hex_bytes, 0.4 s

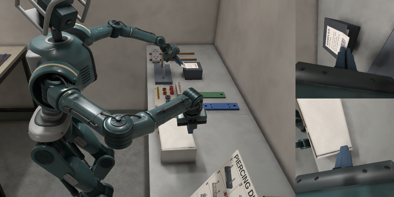R 173 728 880, 9 95 31, 99 -10 3, 0. L 212 796 1643, 68 73 1, -73 68 -1, 4. Base. Camera 889, 0 55 84, 100 0 0

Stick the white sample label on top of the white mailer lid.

800800800800800800FFF7FD7D37B4800800800FFF800800800
